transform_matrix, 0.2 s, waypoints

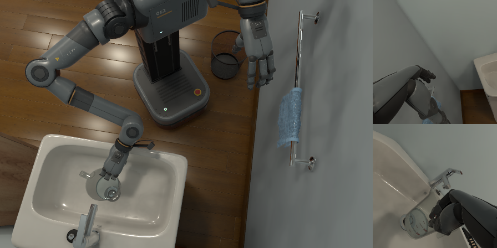R 479 -488 152, 1 -43 -90, 59 -72 36, 0, tips 17 37 123, 24 53 124, 6 50 123, -13 54 121. L 489 4 581, 12 -8 -99, -98 15 -13, 96, tips 17 13 122, 29 -106 123, 6 -107 125, -18 -107 121. Camera 719 -315 1263, -24 15 -96, 50 87 1
right matrix: 0.805 0.594 0.014 0.479 0.540 -0.721 -0.434 -0.488 -0.248 0.356 -0.901 0.152; gripper: 0.000; thumb: 0.017 0.037 0.123; index: 0.024 0.053 0.124; middle: 0.006 0.050 0.123; ring: -0.013 0.054 0.121
left matrix: -0.155 -0.981 0.119 0.489 -0.986 0.145 -0.084 0.004 0.065 -0.130 -0.989 0.581; gripper: 0.096; thumb: 0.017 0.013 0.122; index: 0.029 -0.106 0.123; middle: 0.006 -0.107 0.125; ring: -0.018 -0.107 0.121

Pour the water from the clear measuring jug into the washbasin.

right matrix: 0.741 0.671 -0.026 0.454 0.572 -0.651 -0.499 -0.489 -0.352 0.355 -0.866 0.164; thumb: 0.021 0.068 0.108; index: 0.023 0.037 0.116; middle: 0.006 0.045 0.119; ring: -0.013 0.048 0.118
left matrix: -0.218 -0.963 0.157 0.461 -0.973 0.201 -0.118 0.014 0.082 -0.179 -0.980 0.617
